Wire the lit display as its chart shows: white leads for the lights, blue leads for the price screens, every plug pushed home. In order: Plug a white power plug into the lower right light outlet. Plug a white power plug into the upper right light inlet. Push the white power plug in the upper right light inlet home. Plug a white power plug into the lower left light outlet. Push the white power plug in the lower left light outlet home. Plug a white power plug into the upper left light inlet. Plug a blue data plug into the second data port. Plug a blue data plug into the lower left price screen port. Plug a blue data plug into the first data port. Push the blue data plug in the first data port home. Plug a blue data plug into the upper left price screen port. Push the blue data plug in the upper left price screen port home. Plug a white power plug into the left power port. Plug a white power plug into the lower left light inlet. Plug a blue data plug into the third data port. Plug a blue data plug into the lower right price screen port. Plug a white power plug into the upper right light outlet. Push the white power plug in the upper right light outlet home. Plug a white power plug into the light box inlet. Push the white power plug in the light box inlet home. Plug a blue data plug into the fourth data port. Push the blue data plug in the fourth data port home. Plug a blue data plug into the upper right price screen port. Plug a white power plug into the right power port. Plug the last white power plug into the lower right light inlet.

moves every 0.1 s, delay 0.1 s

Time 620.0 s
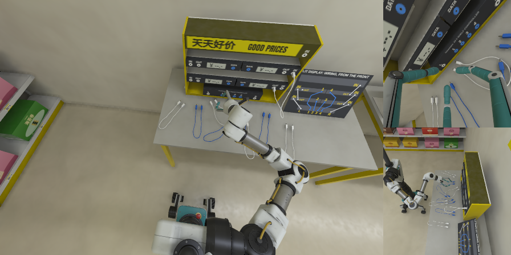C563 R541692394491564577508577437042t500473699i524514699m476514699e610683283

R483549532501489500500
R483549532501489500500
R484548532501489501500
R486549533501490501500
R490548534501491500500
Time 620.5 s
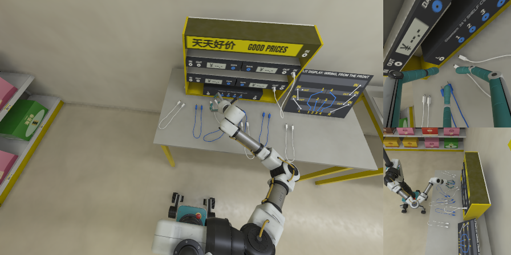C563 R534714408478563574518577439042t500473699i524514699m476514699e604691285

R495542531501493500500
R498535526500495500500e484510507
R500526519500496500500
R501518514
R501510508
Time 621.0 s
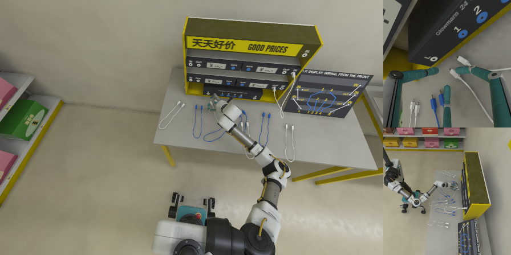C563 R533729419472563572523577441042t500473699i524514699m476514699e598694288

hold
hold
hold
R498504499501499500500t500502500i498499500m502499500
R498509500t500504500i496498500m504497500
R498512500i496498500
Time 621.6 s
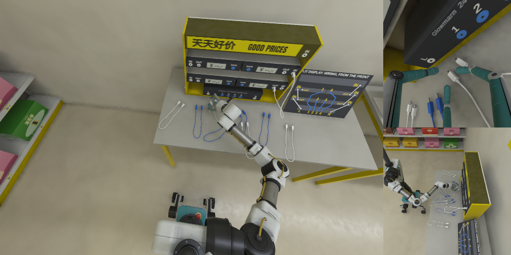C563 R533731420472563572523578442039t500474699i523513699m477513699e597695288

R499510500t500504500i496498500m504498500
R499508499t500504500i496498500m504498500
R499505499t500504500i496498500m504498500
R498503499t500504500i497498500m504498500
R498502499t500504500i497498500m504498500
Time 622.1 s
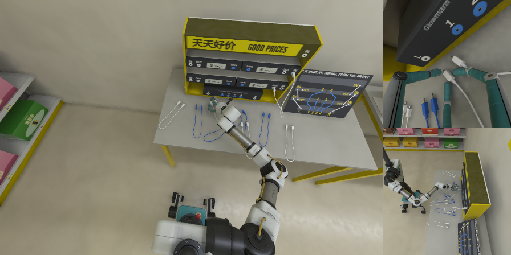C563 R533735421471563573523578442024t500481699i516509699m484509699e597697287

R499502499t500504500i497498500m504498500
R499502499t500504501i497499501m504498501
R499502499t500504501i497499501m504499501
Rt500505500i496499500m504499500
Rt500506500i500502500m500502500
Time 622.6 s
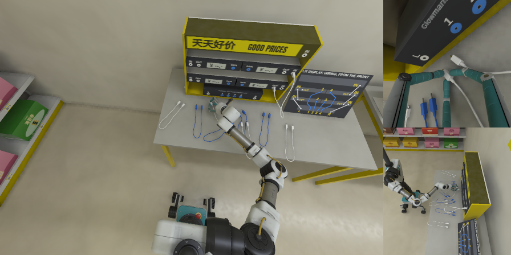C563 R533736421471562573523578442012t500488700i513505700m489504700e596697287

Rt500502500
Rt500504498i493499498m507498498
Rt500508496i487495496m513494495
Rt500509496i485494495m515493494
Rm514494495
Rm514495495
hold
R499495499
R499486499
R499481499
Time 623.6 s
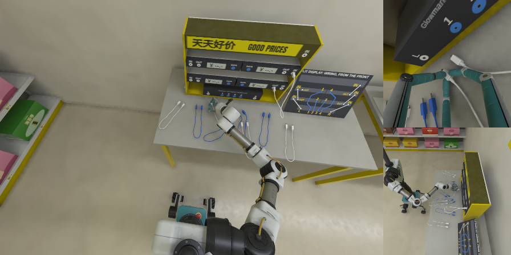C563 R533736421471563572523578442007t500492698i512504699m491503699e597697287

hold
R499492499
hold
hold
Rt500505499i486496495m515495495
